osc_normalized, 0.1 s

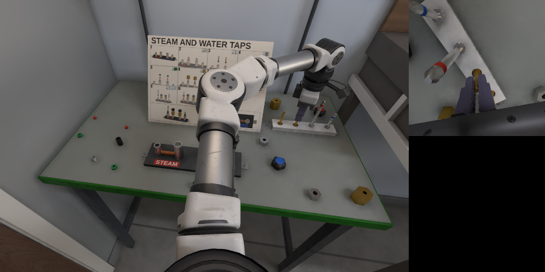R 834 -238 57, 0 0 -100, -95 31 0, 7. Base. Head 8 46. Camera 250 12 517, 69 10 -72, 15 -99 0

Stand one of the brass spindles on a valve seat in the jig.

[0.000, 0.000, 0.069, 0.000, 0.000, 0.000, 1.00, 0.000, 0.000, 0.000, 0.000, 0.000]
